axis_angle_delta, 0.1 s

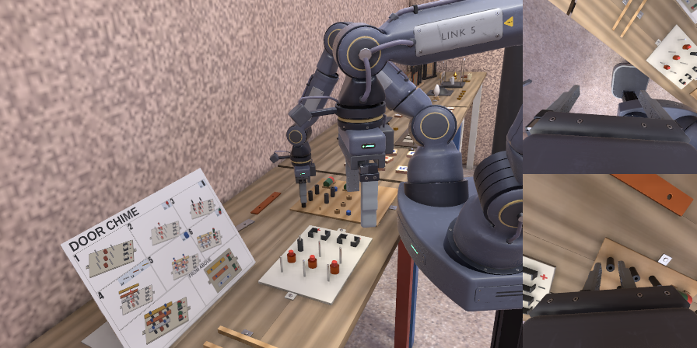R 405 -386 40, 0 0 -100, 1 -100 0, 30. L 350 302 359, 0 0 -100, 0 -100 0, 110. Base. Camera 464 883 651, 5 -92 -38, -100 -2 -9

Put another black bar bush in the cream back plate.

right position: -0.1 0.0 -0.7; rotation: -0.87 0.09 -0.49 0.1
left position: 0.0 0.0 0.0; rotation: 0.46 0.89 0.03 0.1
base: 0.0 0.0 0.0
